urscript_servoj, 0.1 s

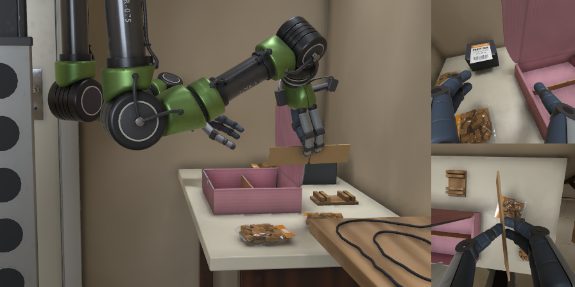R joints 3 -4 123 43 -97 101, 480 -159 166, 28 3 -96, -9 -99 -6, 0, tips 0 -7 145, 12 8 146, -12 7 146. L joints 35 -7 105 62 -109 12, 493 268 128, 78 -38 -50, -51 -85 -15, 107, tips 0 63 146, 12 -61 147, -12 -61 147. Torso joints 658. Base. Camera -194 -1340 366, 36 92 -14, 93 -37 1
servoj([0.0490, -0.0669, 2.1457, 0.7514, -1.7001, 1.7667]) # right
rq_move(255) # right
set_thumb([0.000, -0.007, 0.145]) # right
set_index([0.012, 0.008, 0.146]) # right
set_middle([-0.012, 0.007, 0.146]) # right
servoj([0.6125, -0.1260, 1.8278, 1.0892, -1.8960, 0.2088]) # left
rq_move(39) # left
set_thumb([0.000, 0.063, 0.146]) # left
set_index([0.012, -0.061, 0.147]) # left
set_middle([-0.012, -0.061, 0.147]) # left
set_torso([0.658])
set_base([0.000, 0.000, 0.0000])

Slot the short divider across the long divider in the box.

servoj([-0.1189, -0.2360, 2.3247, 0.5869, -1.5492, 2.0201]) # right
set_thumb([0.000, 0.015, 0.132]) # right
set_index([0.012, -0.010, 0.138]) # right
set_middle([-0.012, -0.012, 0.137]) # right
servoj([0.6116, -0.1257, 1.8275, 1.0884, -1.8952, 0.2096]) # left
rq_move(37) # left
set_index([0.012, -0.062, 0.147]) # left
set_middle([-0.012, -0.062, 0.147]) # left
set_base([0.000, 0.000, -0.0001])
